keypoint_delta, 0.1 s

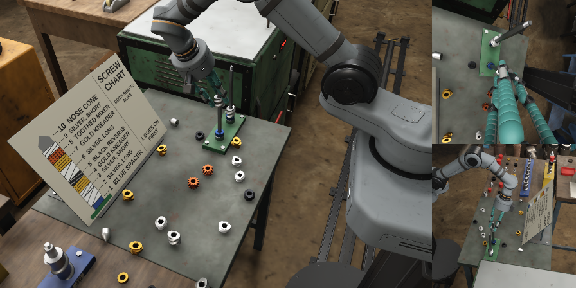R 1 656 860, 38 90 22, 77 -44 46, 35. Base. Camera 841, 0 70 71, 100 1 0

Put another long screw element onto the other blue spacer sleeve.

R502522501503499501493505495 B500500500
